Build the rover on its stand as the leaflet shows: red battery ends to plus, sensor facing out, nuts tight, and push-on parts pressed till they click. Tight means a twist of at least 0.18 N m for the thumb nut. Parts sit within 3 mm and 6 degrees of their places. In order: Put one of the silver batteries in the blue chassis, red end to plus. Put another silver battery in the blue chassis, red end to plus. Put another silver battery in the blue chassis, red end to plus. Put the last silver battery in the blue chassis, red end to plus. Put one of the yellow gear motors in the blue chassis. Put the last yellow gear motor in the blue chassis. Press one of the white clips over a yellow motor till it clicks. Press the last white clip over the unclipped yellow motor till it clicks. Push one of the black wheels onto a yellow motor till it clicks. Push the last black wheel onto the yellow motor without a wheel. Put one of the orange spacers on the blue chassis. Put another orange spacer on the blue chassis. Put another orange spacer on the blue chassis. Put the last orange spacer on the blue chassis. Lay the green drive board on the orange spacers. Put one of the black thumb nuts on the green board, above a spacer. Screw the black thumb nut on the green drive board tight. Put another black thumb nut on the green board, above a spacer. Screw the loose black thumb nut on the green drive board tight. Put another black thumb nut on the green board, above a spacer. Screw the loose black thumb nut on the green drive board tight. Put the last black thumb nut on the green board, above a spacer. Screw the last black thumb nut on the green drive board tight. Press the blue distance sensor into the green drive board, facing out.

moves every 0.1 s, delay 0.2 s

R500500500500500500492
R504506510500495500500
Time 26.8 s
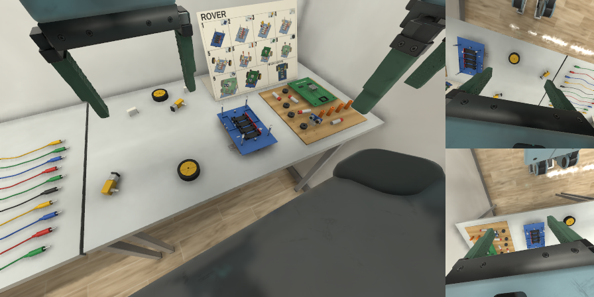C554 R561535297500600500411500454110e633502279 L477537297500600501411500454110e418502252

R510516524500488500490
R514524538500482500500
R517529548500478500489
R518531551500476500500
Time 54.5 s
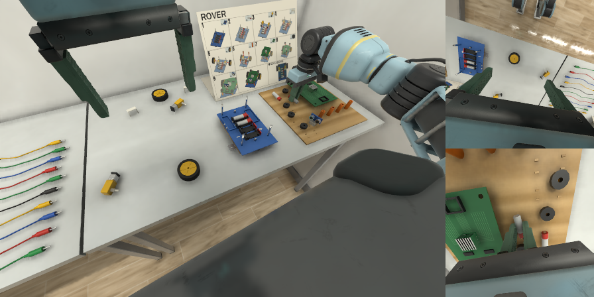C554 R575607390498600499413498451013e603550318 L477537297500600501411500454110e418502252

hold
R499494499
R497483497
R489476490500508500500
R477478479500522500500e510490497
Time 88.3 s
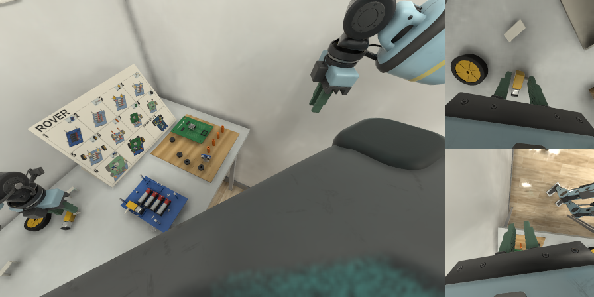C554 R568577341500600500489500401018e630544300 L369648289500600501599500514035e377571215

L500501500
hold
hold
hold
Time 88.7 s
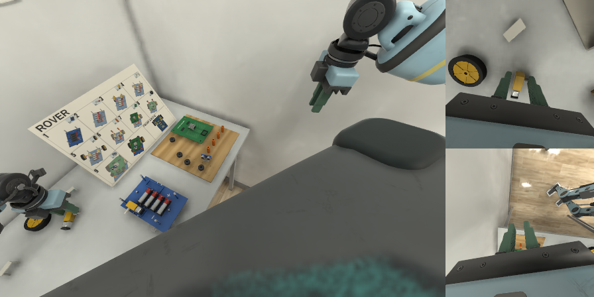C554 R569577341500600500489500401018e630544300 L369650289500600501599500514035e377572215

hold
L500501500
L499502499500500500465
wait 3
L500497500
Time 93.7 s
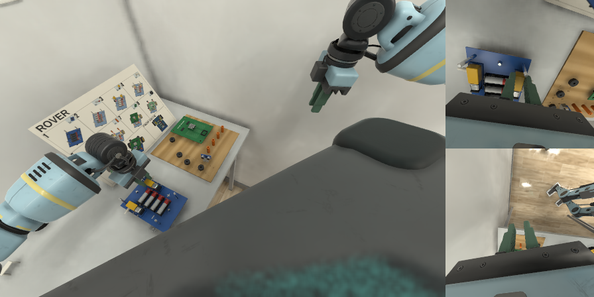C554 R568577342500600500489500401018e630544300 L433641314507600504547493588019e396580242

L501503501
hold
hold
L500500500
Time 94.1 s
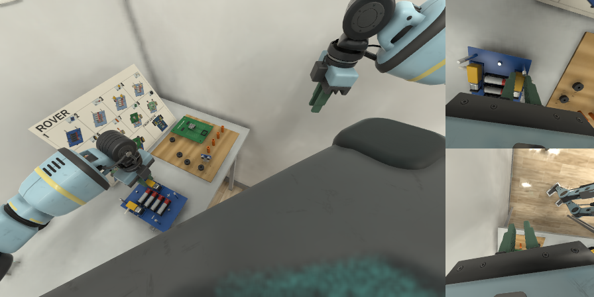C554 R568577341500600500489500401018e630544300 L433642314499600501547500588019e399579245

hold
hold
L500500500500500500510
L500500500500500500506
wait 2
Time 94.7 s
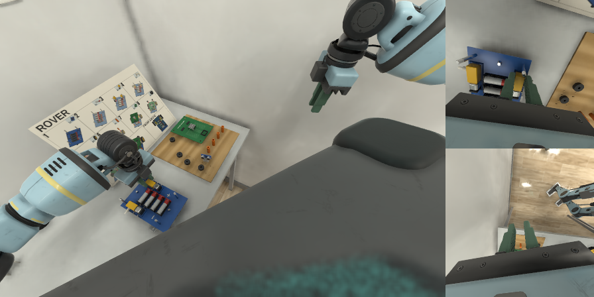C554 R568577342500600500489500401018e630544300 L433642314499600501547500588028e399579246

L500494500
L500482500
L492472494500499500500
L479470485500498500500
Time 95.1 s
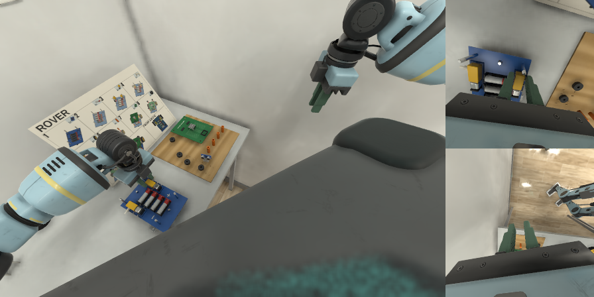C554 R568577341500600500489500401018e630544300 L433640314499600501547500588025e399579246

L466479475500497500505
L456490468500496500500
L451499464499495500507
L449501463499495500500
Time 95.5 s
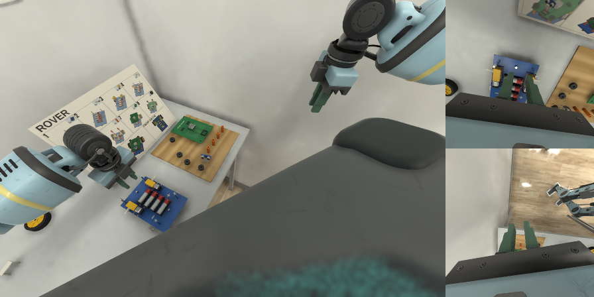C554 R568577342500600500489500401018e630544300 L423629306499600501544499590030e390574239

L450502463500495500503e475489453
L450501463500495500500
L450502463500496499504
L449502463500495500500
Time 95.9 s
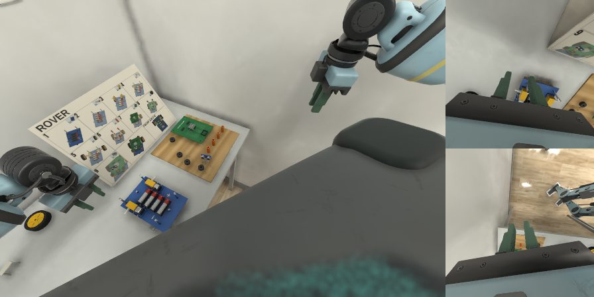C554 R568577342499600500489500401018e630544300 L401630290499600501536499593036e378571219

L450501463499495500503
L451501464499495500500
L450501464500495500503
L450502464500495500500
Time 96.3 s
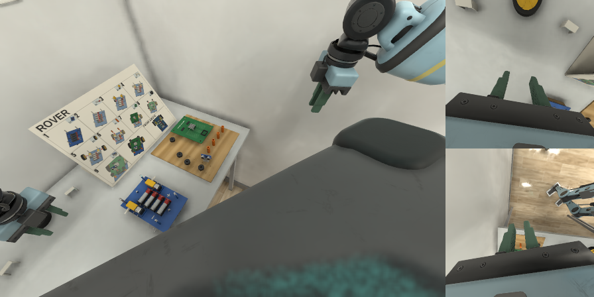C554 R568577342499600500489500401018e630544300 L379630274500600500530500596043e372566200

L450502464500495500503
L450503463500495500500
L457505468500496500500
L468510477500497500500
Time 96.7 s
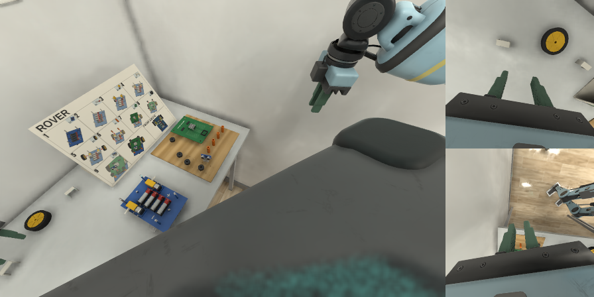C554 R568577342500600500489500401018e630544300 L357631258500600501522500597049e370560185

L481514487
L492514494e499500503
L499512499
L501508501
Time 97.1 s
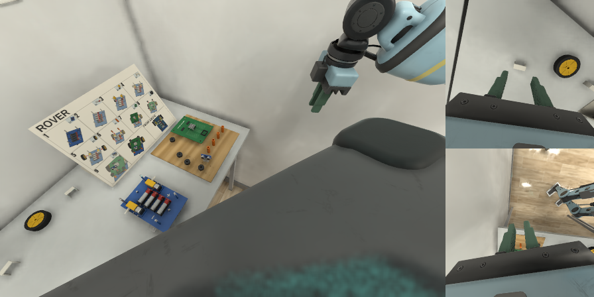C554 R568577342500600500489500401018e630544300 L345636248500600501519499598049e371558179

L501506500
L500503500
L499502500
hold
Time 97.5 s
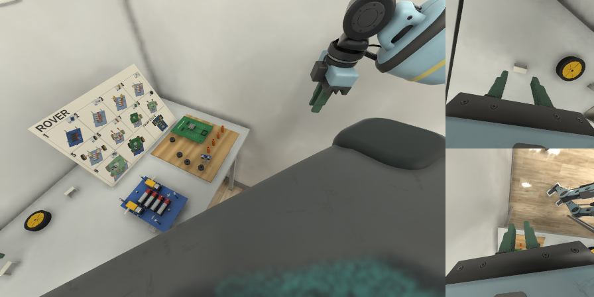C554 R568577341500600500489500401018e630544300 L345639248500600501519499598049e370559180

L500500500
hold
hold
L501510500499501500500
L501519501499502501500
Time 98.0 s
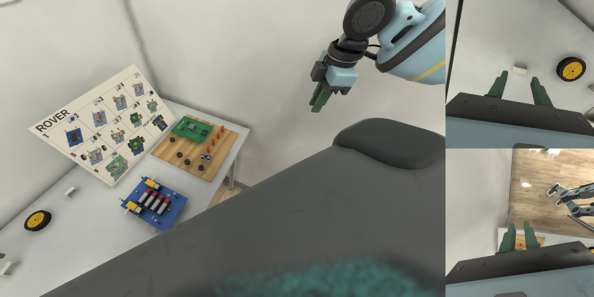C554 R568577341500600500489500401018e630544300 L345639248500600501519499598049e371559180

L501520501
L500515500
L500510500
L501507500
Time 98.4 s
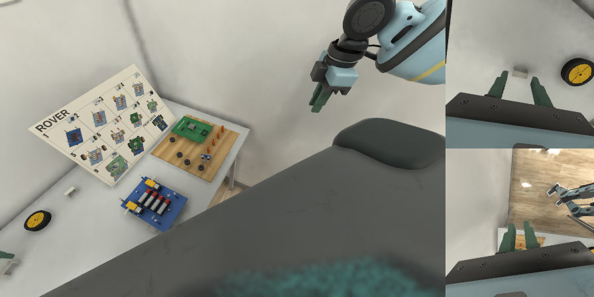C554 R568577341500600500489500401018e630544300 L345646249499600500520501598049e371562182

L500505500
L500503500
hold
L500500500
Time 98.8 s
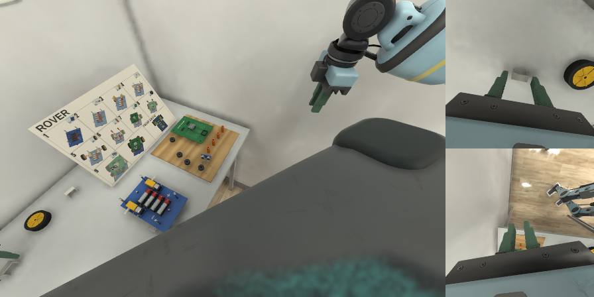C554 R568577341500600500489500401018e630544300 L345649249499600500520501598049e371563183

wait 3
L499500500501500500500
L498500500501500500460
L499500499500500500460
L500500500500500500460
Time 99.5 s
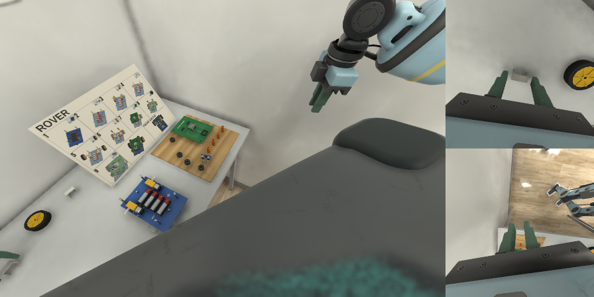C554 R568577341500600500489500401018e630544300 L345649249499600500521500598049e371563183

L500500500500500500490
L500498500500500500490
L503490501500500500490
L508481503
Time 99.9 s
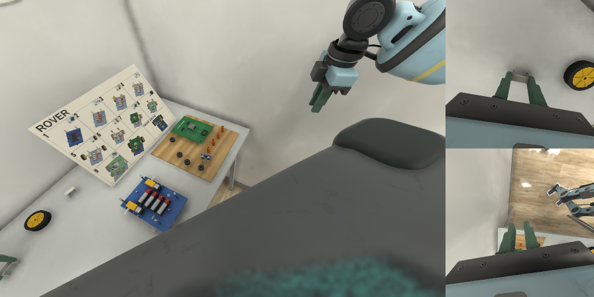C554 R568577341500600500489500401018e630544300 L344649249499600500521500598033e371563183

L522479510501502501500
L538482518502504502500
L548486522502504503500
L552489524502504503500
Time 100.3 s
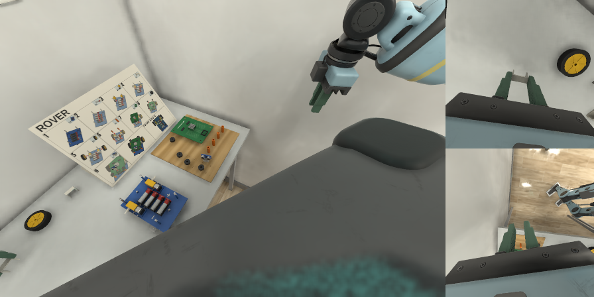C554 R568577341500600500489500401018e630544300 L351642252498600502523499597033e371561181

L553490524503504503500
L554490524503504503500
L554490524503504502500e501509522
L553491525503504502500e502511528
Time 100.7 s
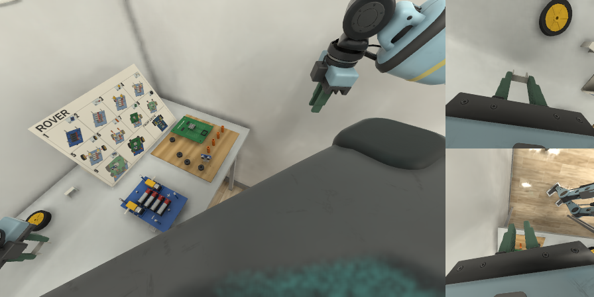C554 R568577341500600500489500401018e630544300 L374637262493600506529496596033e371562184

L553491524503504503500e504514532
L554491524503504503500
L554490524503504502500
L553491524503504502500
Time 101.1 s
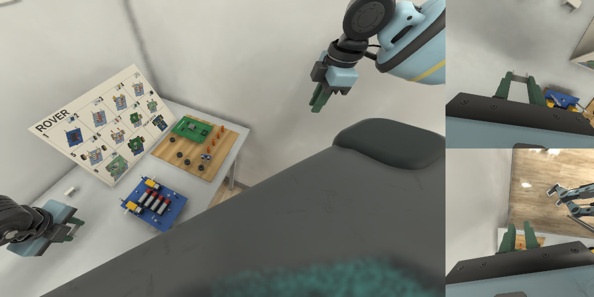C554 R568577341500600500489500401018e630544300 L398633273489599511535493594033e372567195

L552491524503505503500
L550493523503505503500e519513544
L541500518503503502500e518511535
L528507513
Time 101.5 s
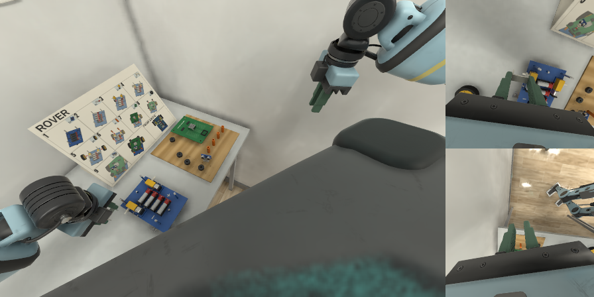C554 R568577341500600500489500401018e630544300 L421628283486598517541491591033e378575213

L514512506500501500500
L504512501
L500510500
L500507500
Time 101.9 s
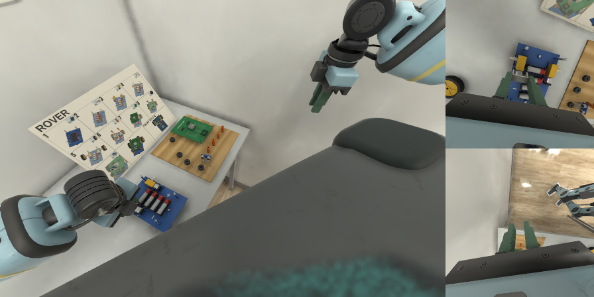C554 R568577341500600500489500401018e630544300 L431632288485597518544490589033e384580225

L500505500
L500503500
hold
hold
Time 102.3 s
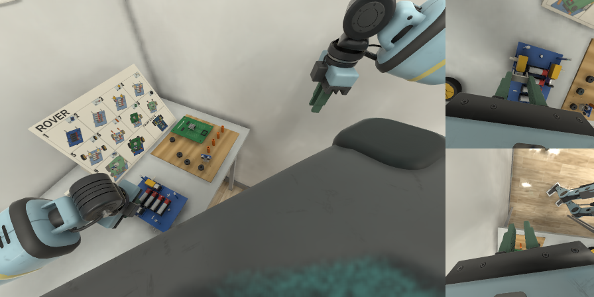C554 R568577341500600500489500401018e630544300 L431635288485597519544490589033e385581224

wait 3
L500505500501500500500
L500509499501500501500
L499510499
L500507500
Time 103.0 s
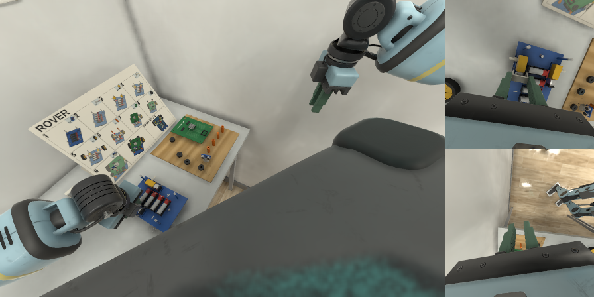C554 R568577341500600500489500401018e630544300 L431636288485597519544489589033e385582224

L500505500
L500504500
L501503500
L502502501
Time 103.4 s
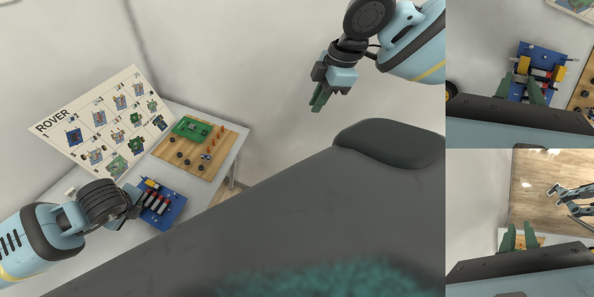C554 R568577341500600500489500401018e630544300 L431639288484597519544489589033e385583223

L503500501499500499500
L504501501499500497500
L502501502496501492500
L500501501493502487500
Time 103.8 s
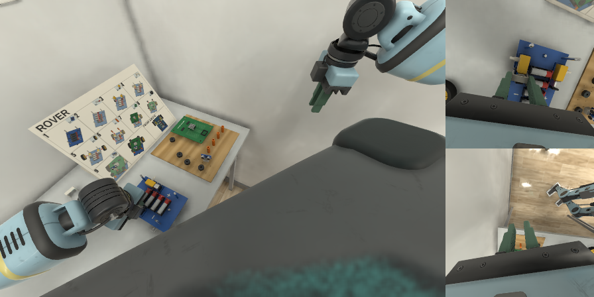C554 R568577341500600500489500401018e630544300 L432640288485597519544490589033e386583224

L499502501494502488500
L499502501496501492500
L499501502496500497500
L499501502496500500500
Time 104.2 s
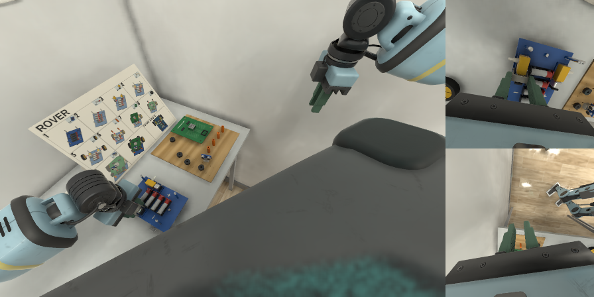C554 R568577341500600500489500401018e630544300 L432640289500599511544490589033e385582222

L499502501495501502500
L499502501495502503500
L500502500496501503500
hold
